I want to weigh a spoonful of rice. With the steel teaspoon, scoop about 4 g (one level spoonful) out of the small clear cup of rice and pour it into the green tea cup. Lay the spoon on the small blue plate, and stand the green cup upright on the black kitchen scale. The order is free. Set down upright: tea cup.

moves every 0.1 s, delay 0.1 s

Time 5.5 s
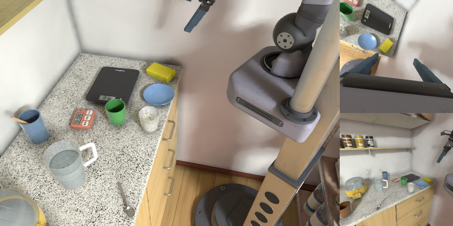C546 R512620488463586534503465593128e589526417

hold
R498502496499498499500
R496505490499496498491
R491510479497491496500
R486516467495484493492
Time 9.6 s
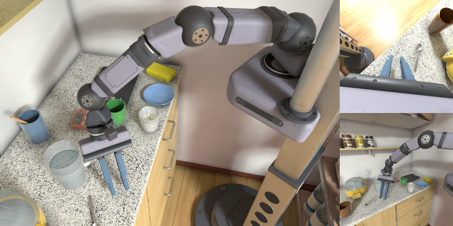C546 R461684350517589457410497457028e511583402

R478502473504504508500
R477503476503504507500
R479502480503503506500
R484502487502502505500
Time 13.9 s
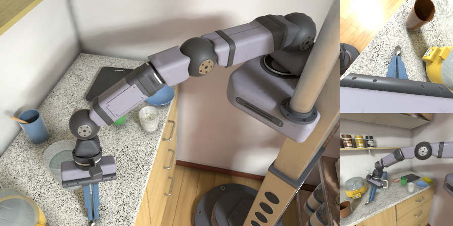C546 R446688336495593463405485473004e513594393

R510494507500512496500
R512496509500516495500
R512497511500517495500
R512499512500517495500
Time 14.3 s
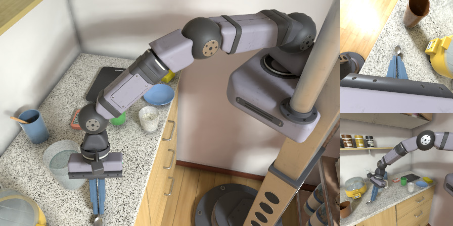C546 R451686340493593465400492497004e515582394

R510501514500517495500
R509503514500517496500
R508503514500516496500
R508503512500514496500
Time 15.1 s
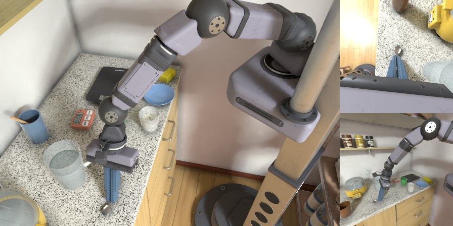C546 R457689349490594467404500530004e517573396

hold
hold
hold
R501500500
R502499502497500501500
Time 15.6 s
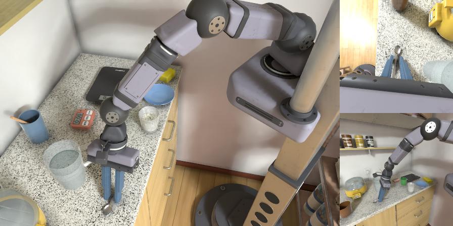C546 R457689349490594467405500530022e517573396

R502498504495499502500
R502497508492499502500
R503497510489500503500
R504498512488500504500
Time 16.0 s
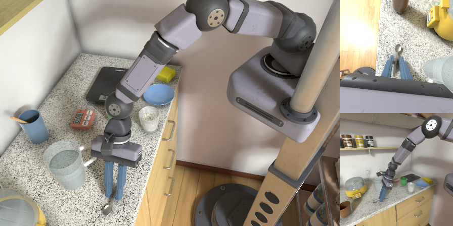C546 R458688352487589457405500530022e516569401

R503498512489500504500
R502498509491500503500
R501499505494500502500
R500500502
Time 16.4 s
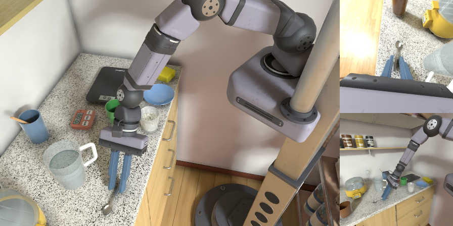C546 R459688356483582445405500530022e515568407

hold
hold
hold
R500501501499500500500
R500502502499501500500
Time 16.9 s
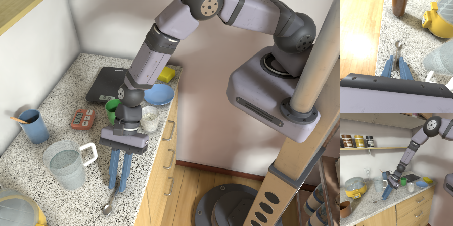C546 R459688357483582445405500530022e515568407

R500504502
R501505501
R500505500
R500504500
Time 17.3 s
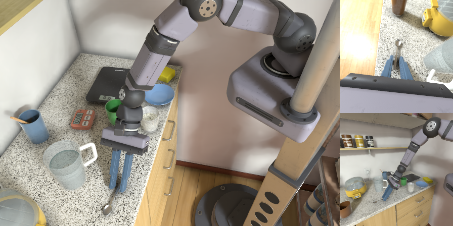C546 R459689357482581445405500531022e514569408

R500500500
hold
hold
hold
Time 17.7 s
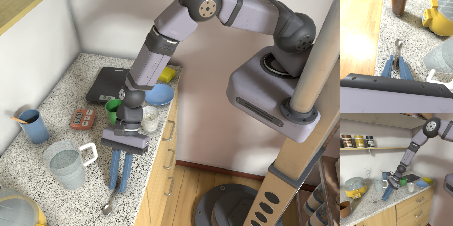C546 R459689357482582445405500531022e514569408

hold
hold
R500500500500500500478
hold
hold
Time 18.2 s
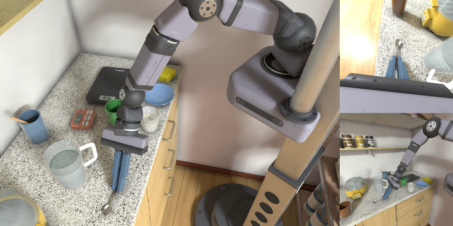C546 R459689357482582445405500531007e514569408

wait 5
R500496501
R502491504499500499500
R505484511498501495500
R509480520497502491500
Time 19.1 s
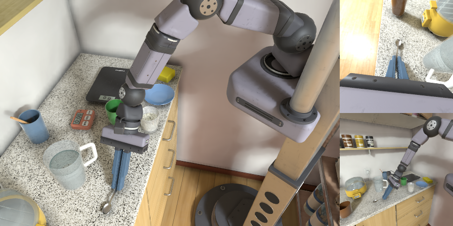C546 R460687358483581444405502531007e515566410

R514476531498503486500
R520475539499504482500
R524474546502505481500
R524474549506505481500
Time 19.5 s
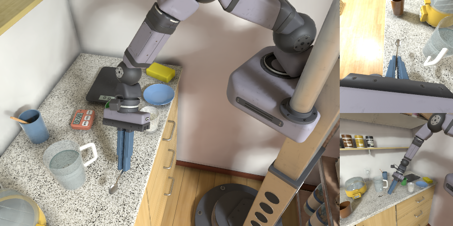C546 R466676372497582443409522536007e518559420

R523474549511505482500
R521474549515505484500
R520475549519505486500
R520475548522505488500
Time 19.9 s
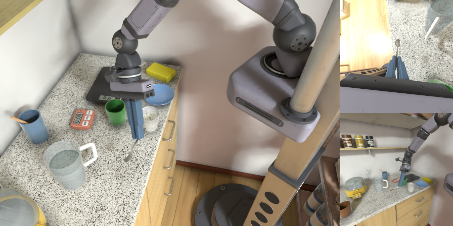C546 R477664396515590459421536550007e524550425

R519477546524505490500
R518480544526505492500
R518484542528506493500
R517488540528506495500
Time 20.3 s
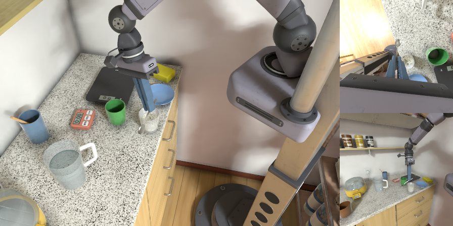C546 R484656413524596488429526565007e531544423

R513492535525504497500
R510494528522503498500
R507496519516502499500
R504497511510501500500
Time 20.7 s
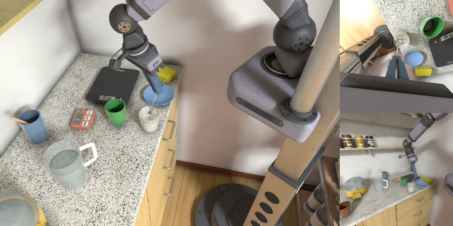C546 R489652427528594521434502575007e532543419

R502499506
hold
hold
hold
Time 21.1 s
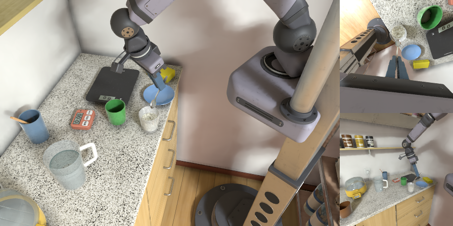C546 R490652429528593525434499576007e532543419

R500506499
R500513499
R500521499499499501500
R500526499
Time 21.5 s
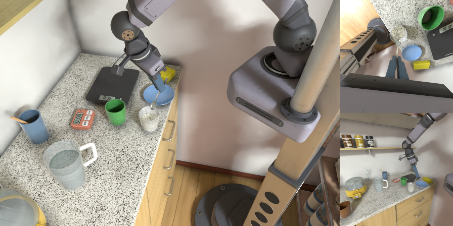C546 R490656429528593525434499575007e530544419

R500526498499500502500
R497522497498500503500
R495518495497500503500
R495515495497500503500
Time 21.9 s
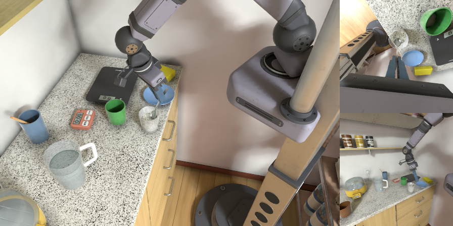C546 R489667427524594522434499575007e527548418

R495513495496500504500
R495511496495500505500
R497507498494500507500
R500503500492500509500
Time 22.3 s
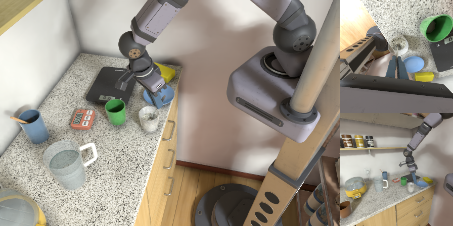C546 R487671426519597517434500575007e528547420

R503499502491500510500
R505497504490500510500
R506497504490500510500
R506498503489500511500
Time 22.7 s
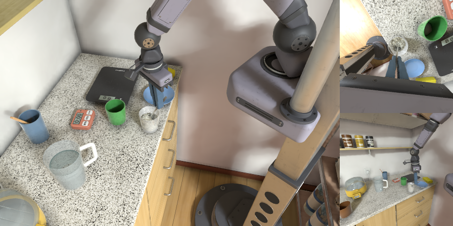C546 R489670427502600501434500575007e535540425

R504499502489499512500
R503501502489499512500
R502502501490500511500
R501502501491500510500
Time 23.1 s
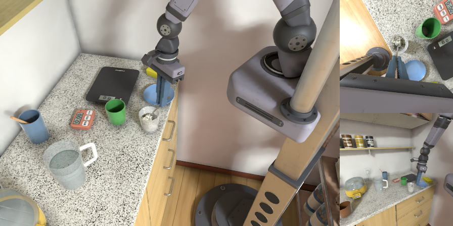C546 R490671428486598487434501575007e541536431

R501501501492500509500
R501500501491500509500
R501498501491499511500
R500497501490499512500
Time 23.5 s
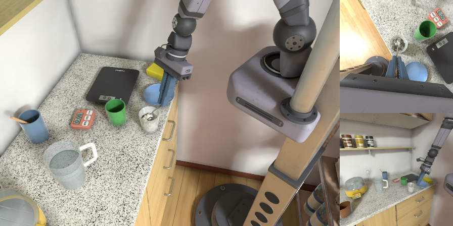C546 R491671428473593475434502576007e543536437

R499497501491500512500
R498497502492500510500
R498498502496500507500
hold
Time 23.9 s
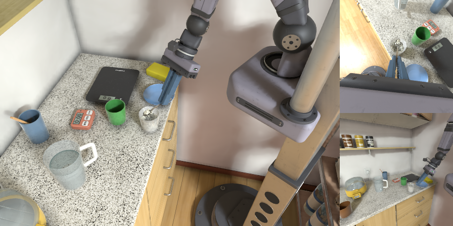C546 R491670429459584464434500575007e543538444

R500500499
hold
hold
hold
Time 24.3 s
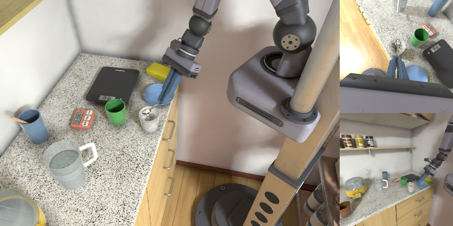C546 R491670429459584464434500575007e543538444

hold
hold
hold
R497498501499498500500
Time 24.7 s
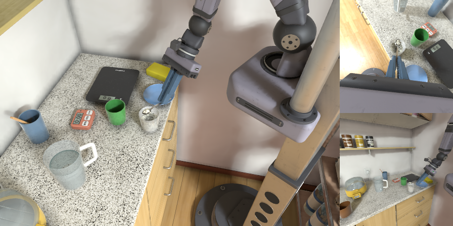C546 R491670429459584464434500575007e543538444

R492496502499496500500
R485494505500492500500
R478492508501488500500
R471492513502484499500
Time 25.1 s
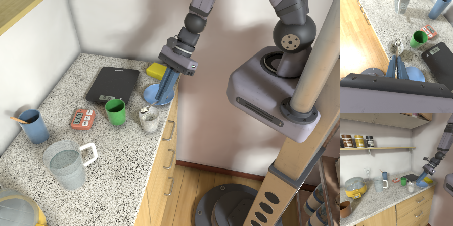C546 R486668430462583460428500569007e541539445

R466495516503482499500
R463498517503481499500
R462499517503481499500
R462499517504481499500
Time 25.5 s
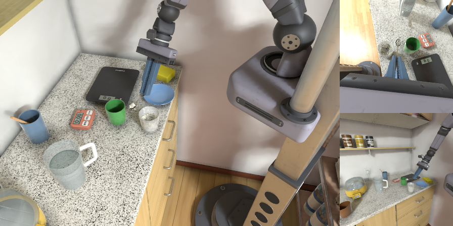C546 R469666438477586454410500544007e532548449

R463499515505482498500
R469499511508485497500
R477499508512488496500
R486497503517493496500
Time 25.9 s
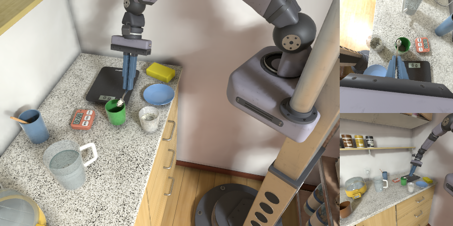C546 R457666442491590458403501524007e522560448

R493495499522497495500
R496494496525499495500
R496493494526499495500
R497493492526499495500
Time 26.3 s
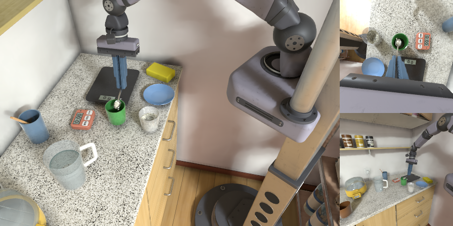C546 R454664441501600493402502519007e520557435

R497492492526500495500
R497492491526500495500
R496491490526500495500
R495492488526500496500
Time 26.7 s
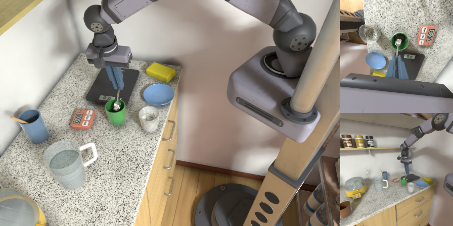C546 R453660437508595531402502519007e516561420

R495493488526500496500
R497494488524500496500
R498495489520500497500
R499497492514500498500
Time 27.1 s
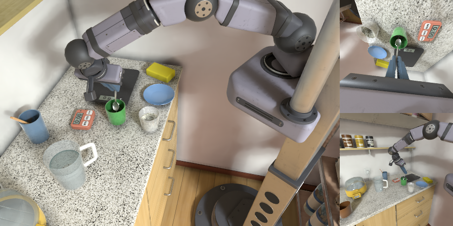C546 R451658432512580559402501519007e512577407

R500499495509500499500
R500500498
R500500499501500500500
hold
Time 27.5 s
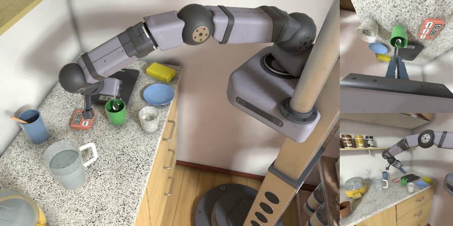C546 R451657430513572568402500519007e511582404

hold
hold
hold
hold
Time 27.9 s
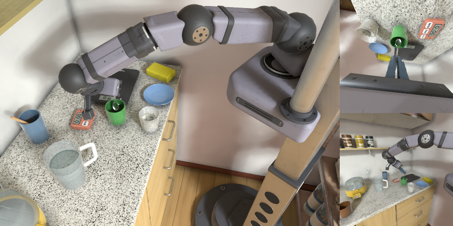C546 R451657430513572568402500519007e511582404

R500491502
R502483503499501500500
R513478503496507502500
R526478502493513503500
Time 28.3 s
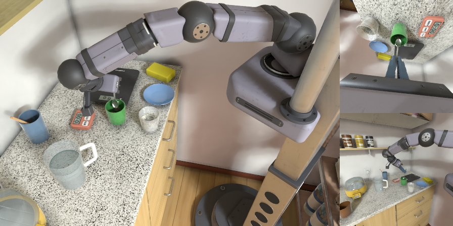C546 R453651431515574565403499523007e512576405

R541484500491519505500
R552493497489524505500
R557501495489526506500
R556506494489526506500
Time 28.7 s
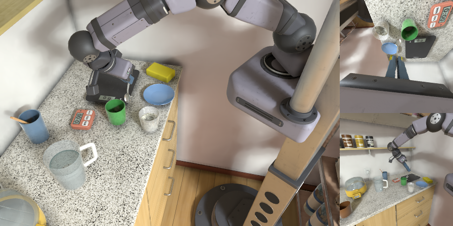C546 R470647431525583550413497549007e522555412

R550513494490523505500
R540520494491520504500
R523525496494512502500
R507527498497504501500
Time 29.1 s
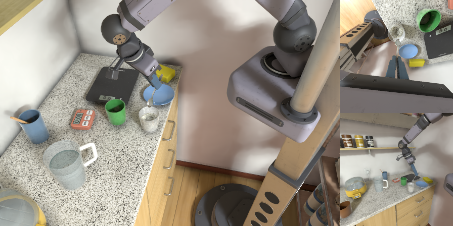C546 R490655428531591528434500575007e529545417

R500527498498501501500
R498524497498500502500
R497520497498500503500
R495516496498500503500
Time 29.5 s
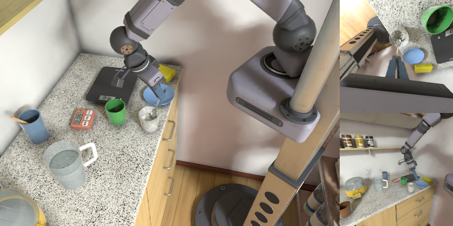C546 R490664428530592525434500575007e526549417

R494513495498500503500
R494512495497500504500
R495510496495499505500
R497507498493499507500
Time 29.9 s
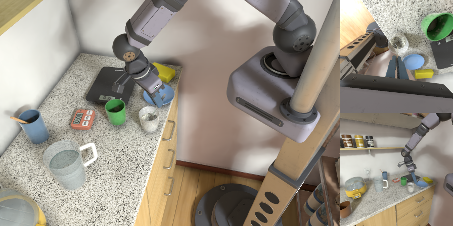C546 R488670426525595522434500575007e525550418

R500503500492500509500
R503499502492500509500
R505497504492500509500
R506496505491500510500
